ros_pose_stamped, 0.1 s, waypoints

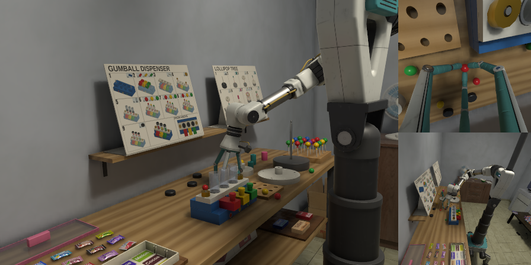R 536 -98 819, 12 21 -97, 48 84 24, 17, tips 0 -14 199, 13 8 199, -13 8 199. Base. Camera -308 808 1235, 72 -68 -16, -69 -72 -4
pose: {position: {x: 0.5358, y: -0.0985, z: 0.8189}, orientation: {x: 0.256, y: 0.959, z: 0.118, w: 0.032}}
gripper: {position: 0.0172}
thumb: {thumb_x: 0.0000, thumb_y: -0.0143, thumb_z: 0.1985}
index: {index_x: 0.0132, index_y: 0.0076, index_z: 0.1989}
middle: {middle_x: -0.0133, middle_y: 0.0080, middle_z: 0.1990}
base: {forward: 0.0000, left: 0.0000, turn_left: 0.000}

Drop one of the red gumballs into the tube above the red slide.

pose: {position: {x: 0.5341, y: -0.0950, z: 0.8397}, orientation: {x: 0.256, y: 0.958, z: 0.126, w: 0.032}}
gripper: {position: 0.0030}
thumb: {thumb_x: 0.0000, thumb_y: -0.0043, thumb_z: 0.1953}
index: {index_x: -0.0001, index_y: 0.0004, index_z: 0.1937}
middle: {middle_x: 0.0003, middle_y: -0.0002, middle_z: 0.1934}
base: {forward: 0.0000, left: -0.0001, turn_left: 0.000}
